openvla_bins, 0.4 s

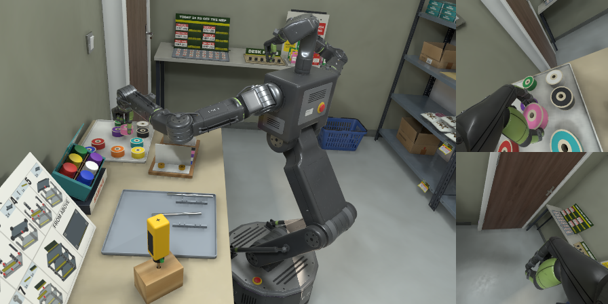R 218 -496 1953, -9 87 49, -70 -40 59, 0, tips 14 38 123, 19 49 125, 7 44 69, -10 41 61, -21 40 55. L -439 -105 1576, -9 86 50, 46 49 -74, 49, tips 15 -14 124, 24 -78 125, 6 -79 125, -10 -40 61, -21 -40 55. Base. Camera 1652, 9 -86 -50

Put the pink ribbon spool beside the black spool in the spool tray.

128 128 128 128 128 128 0 128 128 128 128 128 128 128 128 128 128 128 128 128 128 128 141 119 149 128 138 135 91 128 128 128 128 128 128 128 128 128 128 127 126 128 128 126 128 128 128
